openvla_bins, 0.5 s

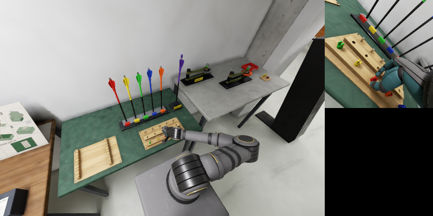R 23 193 881, 0 65 76, -43 -69 58, 8, tips 13 24 104, 13 55 105, 5 36 62. Base. Camera 825, 0 -65 -76

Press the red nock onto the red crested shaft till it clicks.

128 128 128 128 128 128 1 128 133 128 128 123 128 128 128 128 128 128 128
